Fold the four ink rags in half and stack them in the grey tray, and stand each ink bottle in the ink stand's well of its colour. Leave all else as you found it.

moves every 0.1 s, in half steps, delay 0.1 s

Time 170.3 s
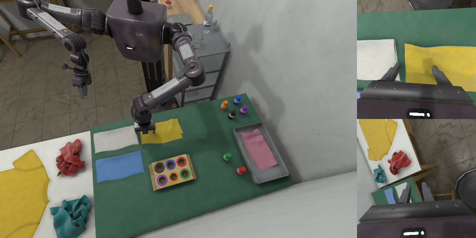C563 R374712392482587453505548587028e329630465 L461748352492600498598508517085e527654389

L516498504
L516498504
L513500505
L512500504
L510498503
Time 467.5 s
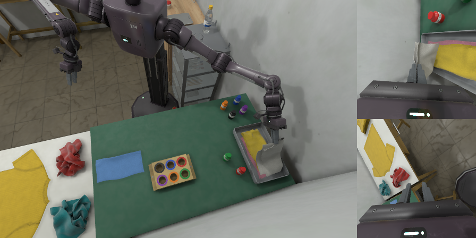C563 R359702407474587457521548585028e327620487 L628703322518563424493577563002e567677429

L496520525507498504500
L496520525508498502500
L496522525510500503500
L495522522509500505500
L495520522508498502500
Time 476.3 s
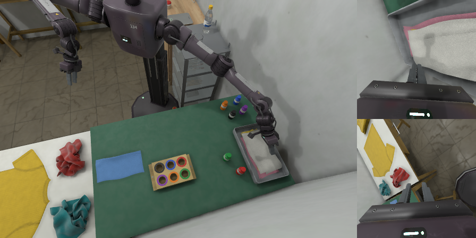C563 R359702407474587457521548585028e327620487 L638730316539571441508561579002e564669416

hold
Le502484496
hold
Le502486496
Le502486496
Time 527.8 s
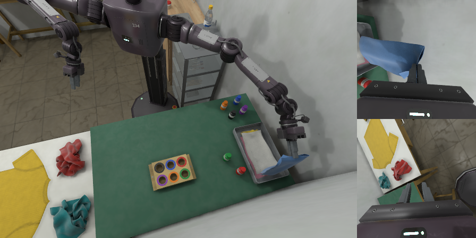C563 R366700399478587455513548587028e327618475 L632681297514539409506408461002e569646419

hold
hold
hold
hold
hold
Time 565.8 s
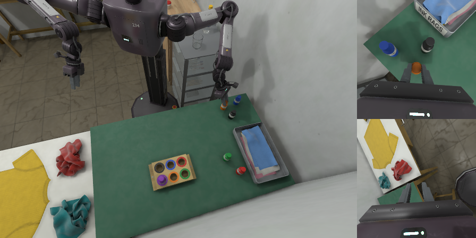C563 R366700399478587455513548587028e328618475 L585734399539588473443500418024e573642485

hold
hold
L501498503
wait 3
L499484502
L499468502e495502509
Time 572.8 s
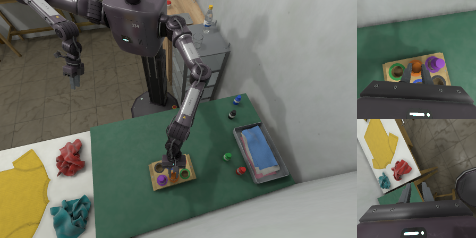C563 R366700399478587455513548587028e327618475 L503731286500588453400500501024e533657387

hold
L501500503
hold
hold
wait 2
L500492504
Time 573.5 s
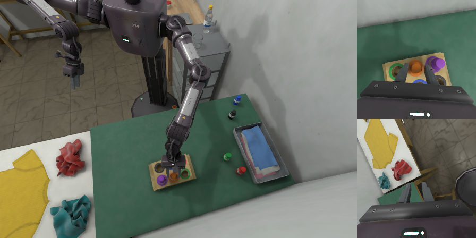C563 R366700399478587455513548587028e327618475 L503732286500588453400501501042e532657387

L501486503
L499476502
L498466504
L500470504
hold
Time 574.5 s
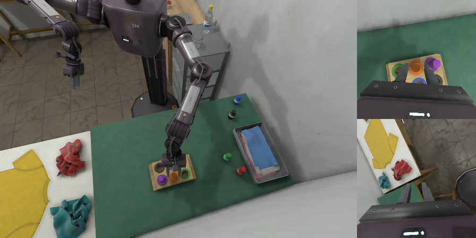C563 R366700399478587455513548587028e327618475 L503725286500588453400501501042e533654387

L500484504
L503472506
L523464512500494500500
L548466521500490500503
L571478528500488500500
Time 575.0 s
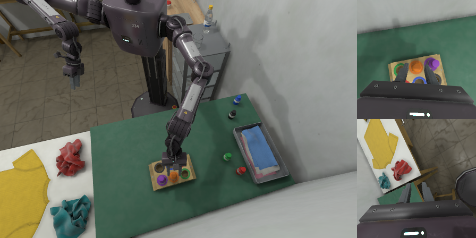C563 R366700399478587455513548587028e327618475 L506720288502588453400501498042e538652389

L586494534502484501500
L591502537502482501500
L591500534500484500500
L590500536502484501500
L589502538502484501503
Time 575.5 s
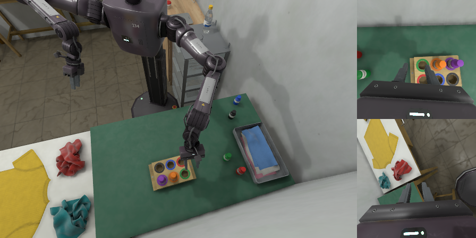C563 R366700399478587455513548587028e327618475 L531718296508589454401500483045e552651399

L590502536500482500500
L590500536500482500500
L588498535502484501500
L588500535503484499503
L589500538503484499500
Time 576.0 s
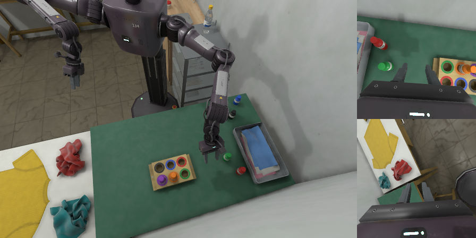C563 R366700399478587455513548587028e327618475 L556719305515589457405500467051e562651408

L587500537500484500500
L582506534500484500500
L568514529500486500500
L543526518500490500500
L516532508
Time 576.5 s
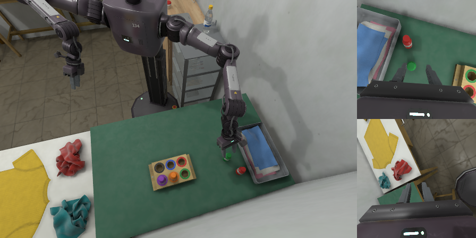C563 R366700399478587455513548587028e327618475 L578722313520590460411500454051e567651415

L501528503
L498518504
L498508504
hold
L498498504
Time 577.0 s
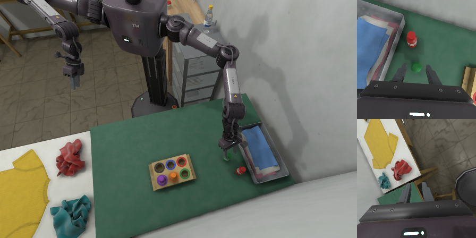C563 R366700399478587455513548587028e327618475 L579728314521590461412500453051e567652415

hold
hold
hold
L497496501
hold
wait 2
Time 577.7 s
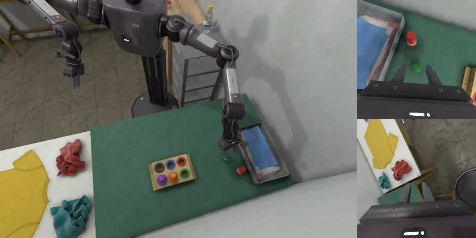C563 R366700399478587455513548587028e327618475 L578728314521590461412500453051e566652414

L499504502
L499512502
L498518504
L498520504
L498516504
L499508502
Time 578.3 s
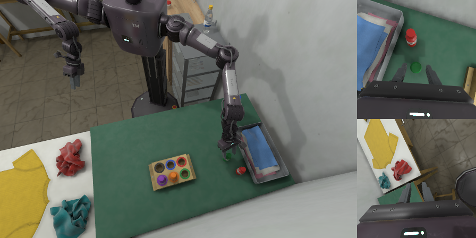C563 R366700399478587455513548587028e327618475 L578733314521590461412500453051e566654414

hold
hold
L498498504500500500497
L498498504
hold
L498498504500500500497
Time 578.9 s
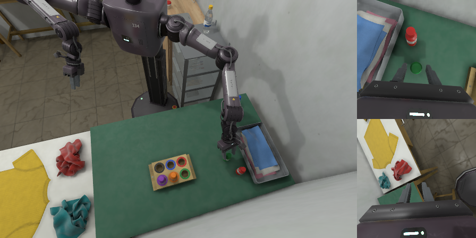C563 R366700399478587455513548587028e327618475 L578734313521590461412500453048e566654414

L498498504500500500497
hold
L499496502500500500497
hold
L496496503500502500497
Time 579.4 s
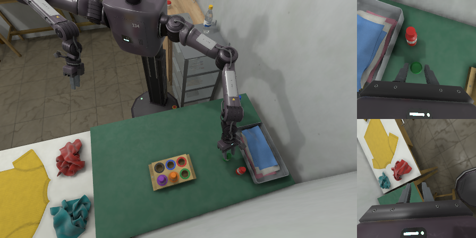C563 R366700399478587455513548587028e327618475 L579734313521590461412500453042e566654413

L498498504
L498498504500500500497
hold
L499496502498500499497
hold
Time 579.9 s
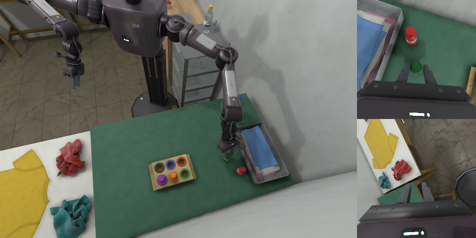C563 R366700399478587455513548587028e327618475 L578734313520590461411500454033e566654414

L498498504500500500497
L498498504
L498498504500500500497
hold
L499496502500500500497
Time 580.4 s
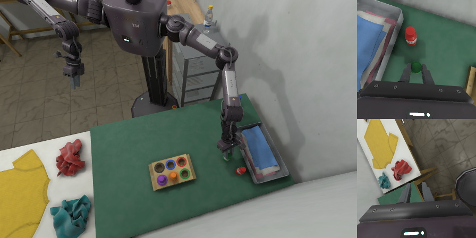C563 R366700399478587455513548587028e327618475 L578734314520590461411500454027e566654414

hold
L498496504500500500497
L498498504
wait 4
L498482504
L498466504
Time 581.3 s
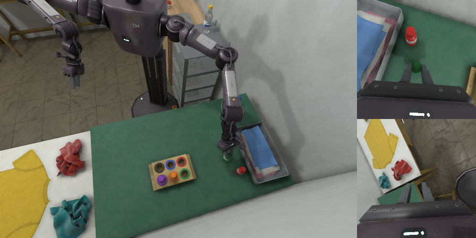C563 R366700399478587455513548587028e327618475 L578734314520590461411500454024e566654414

L499448502
L495438502
L478442495500504500500
L457454487500508500500
L433474476500512500500e483490473
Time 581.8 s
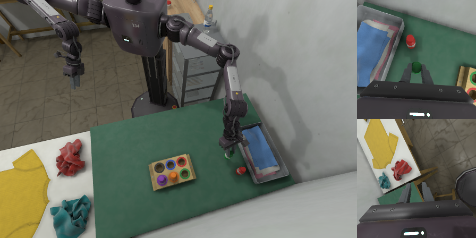C563 R366700399478586455513548587028e327618475 L575720312519590460410500456024e566651413

L418492471500514500500
L413498468498516499500
L414498471501516498500
L413498472500516500500
L412498470500516500500
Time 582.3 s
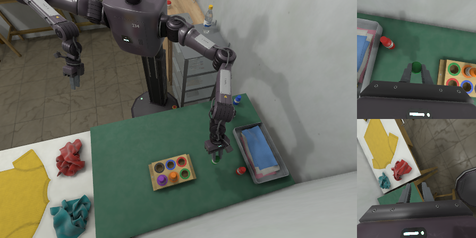C563 R366700399478587455513548587028e327618475 L553718304514590458405501469024e558650404

L414498471500516500500
L412496470498516499500
L414498471498516499500
L416500471500516500500
L424504476499516502500
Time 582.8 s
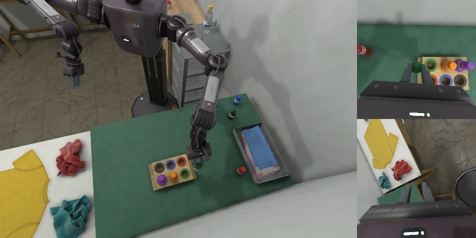C563 R366700399478587455513548587028e327618475 L529719295508590457401501484024e546651394

L436510480499512502500
L464516490500506500500
L489518499
L503510504
hold
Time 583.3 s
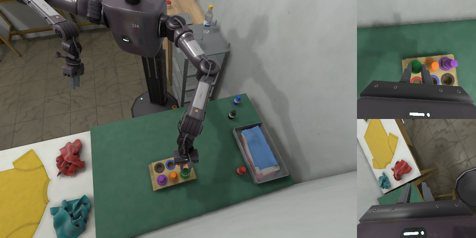C563 R366700399478587455513548587028e327618475 L518723290504590456400501491024e541653391

L500498504
L498498504
hold
hold
L500500504
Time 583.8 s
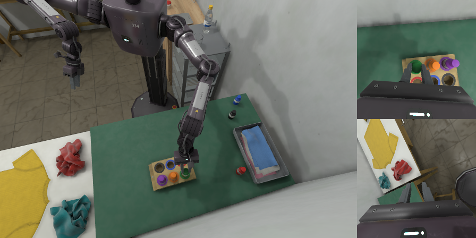C563 R366700399478587455513548587028e327618475 L518723291504590456400500491024e541653391

L501504503
L501506503
L500508504
L500510504
L501512503
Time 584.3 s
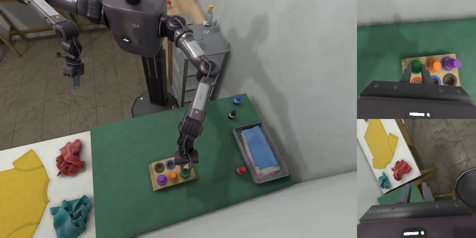C563 R366700399478587455513548587028e327618475 L519726291504590456400500491024e541654391

L499514502
L498516504
L500514504
L501512503
L501510503
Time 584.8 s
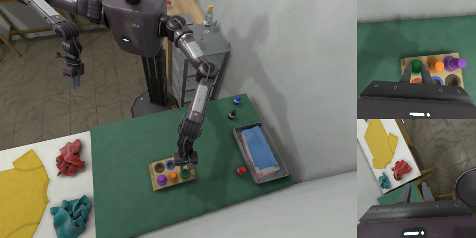C563 R366700399478587455513548587028e327618475 L519730290504590456400500491024e540656391

L498506504
hold
L500498504
hold
hold
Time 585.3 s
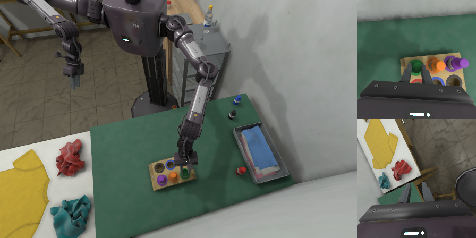C563 R366700399478587455513548587028e327618475 L519731291504590456400500491024e540656391

hold
hold
hold
L501500503
hold
hold
L500500504500500500518
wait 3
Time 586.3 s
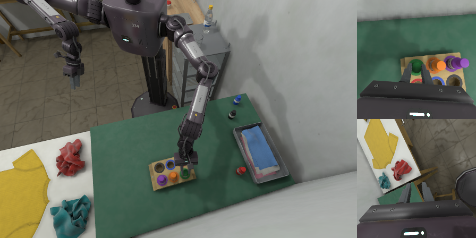C563 R366700399478587455513548587028e327618475 L519731291504590456400500491031e541657391

hold
L499496502
hold
hold
L500494504
L500488504
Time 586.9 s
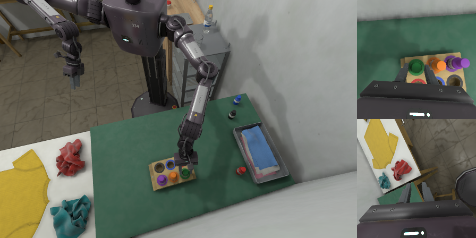C563 R366700399478587455513548587028e327618475 L519731291504590456400500491042e541657391

L501482503
L499472502
L498468504
L498476504
hold
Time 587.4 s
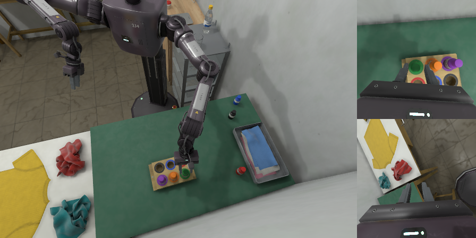C563 R366700399478587455513548587028e327618475 L519725291504590456400500491042e541654391

hold
hold
L501486503
L503470506
L518462525500494500500
L536466548500488500500
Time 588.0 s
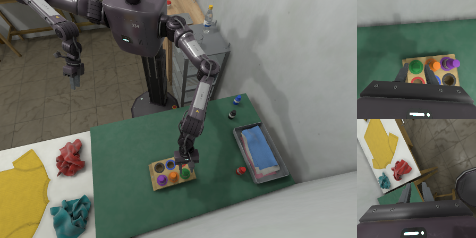C563 R366700399478587455513548587028e327618475 L519721292504590456400500491042e544652393

L552480564500484500500
L562494576502482501503
L566500580502482501500
L566500580502480501500
L565500579500480500500
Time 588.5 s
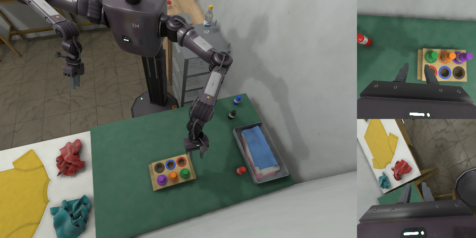C563 R366700399478587455513548587028e327618475 L535718310511590458403500475042e562651408

L563500578500480500504
L565500579502480501500
L565500579502480501500
L565500579502480501500
L565500579502482501500
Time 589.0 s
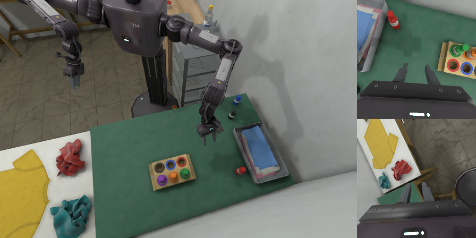C563 R366700399478587455513548587028e327618475 L554718331518590461410500456046e573648427

L565500579502482501500
L564500581503480499503
L564500581501480498500e517488567
L565500579500480500504e512492572
L565500579499480502500e507488572
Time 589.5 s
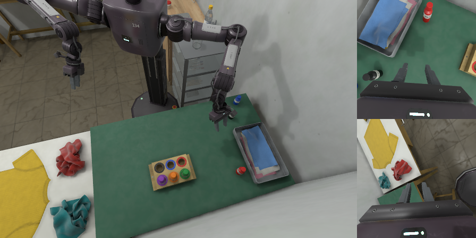C563 R366700399478587455513548587028e327618475 L572719353525591466420500440046e579644448

L564500581502480501505e503488567
L564500581503480499500
L563500578500480500500
L558506574500482500500
L552512568502482501500
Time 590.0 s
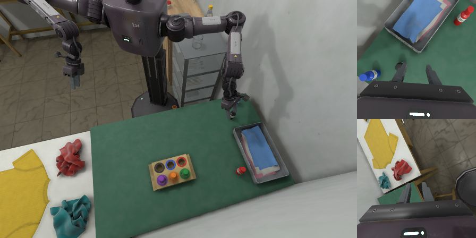C563 R366700399478587455513548587028e328618475 L590720374531591472433500426051e578639467

L533524545e496500525
L515532519
L503530506
L499522502
L497510501
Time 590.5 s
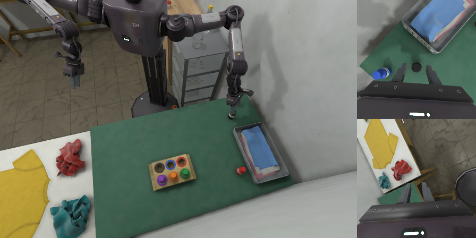C563 R366700399478587455513548587028e328618475 L597727382532591475437500422051e578639470

hold
hold
hold
hold
hold
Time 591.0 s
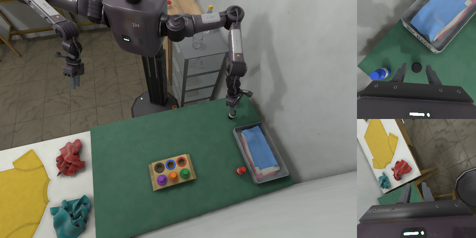C563 R366700399478587455513548587028e328618475 L597728382532591474437500422051e578639470

L497498501
L497498501
hold
hold
L496504503
L494512503
